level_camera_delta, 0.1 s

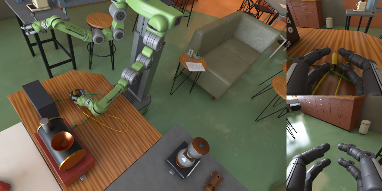R -711 750 1094, -93 38 4, 4 0 100, 15, tips 18 -15 147, 18 15 146, -18 16 146, -18 -16 146. L -294 914 692, -73 31 60, 64 1 77, 15, tips 18 15 146, 18 -15 147, -18 -15 147, -18 16 147. Base. Camera 942, 15 77 62, 98 -19 0

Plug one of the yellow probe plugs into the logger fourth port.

R499501499i500501500m500501500r500500500 L500501500501504500491t500496500i500505500m500505500r500494500 B500500500
